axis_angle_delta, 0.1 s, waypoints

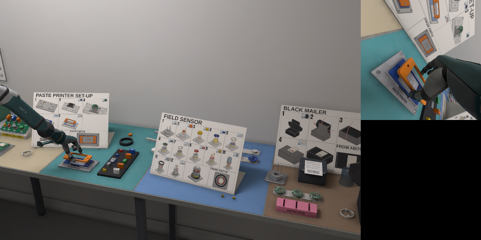R 415 611 853, 39 -1 -92, 5 100 1, 34, tips 15 13 124, 15 80 125, 6 45 63. Base. Camera 1325 -846 1835, -23 87 -43, 97 25 -1

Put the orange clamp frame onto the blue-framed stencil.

position: -0.1 -0.1 -0.1; gripper: 2.0; thumb: 0.1 2.3 -0.4; index: 0.2 -2.3 -0.4; middle: 0.0 0.0 0.0
base: 0.0 0.0 0.0
